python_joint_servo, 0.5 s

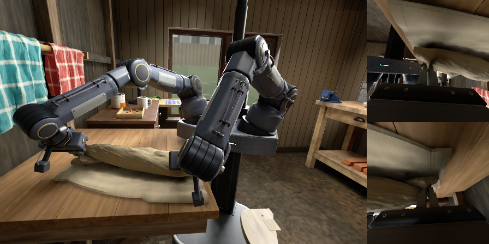R joints 8 75 -14 33 -35 104 -38, 541 -403 871, -60 -37 -71, 52 -85 0, 6. L joints -26 77 -30 62 46 101 30, 435 -39 885, -73 -45 -52, 52 -85 0, 4. Torso joints 526. Base. Camera 877 153 1156, -87 -40 -28, -43 90 4
right.servo_j([0.139, 1.308, -0.245, 0.569, -0.605, 1.810, -0.671])
right.gripper.move(0.006)
left.servo_j([-0.450, 1.336, -0.524, 1.079, 0.810, 1.755, 0.518])
left.gripper.move(0.004)
torso.move(0.526)
base.move(0.000, 0.000, 0.000)

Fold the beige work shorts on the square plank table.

right.servo_j([0.148, 1.416, -0.252, 0.394, -0.613, 1.891, -0.707])
right.gripper.move(0.008)
left.servo_j([-0.378, 1.409, -0.517, 0.954, 0.802, 1.798, 0.522])
left.gripper.move(0.000)
